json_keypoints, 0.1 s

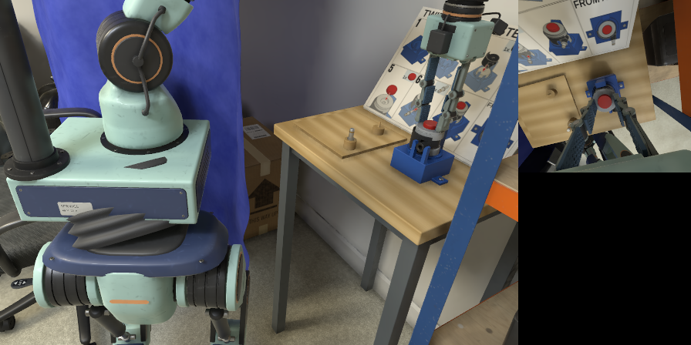R 127 -543 945, 0 0 -100, -88 -48 0, 38. Base. Camera -595 -193 1250, 85 -1 -52, 0 -100 2
{"arm": {"points": [126.8, -543.2, 1064.7, 152.5, -528.9, 944.8, 101.5, -556.9, 944.7]}, "base": [0.0, 0.0, 0.000]}

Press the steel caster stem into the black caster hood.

{"arm": {"points": [137.0, -534.2, 1080.9, 160.4, -515.7, 961.1, 109.4, -543.7, 960.9]}, "base": [0.1, 0.0, 0.000]}
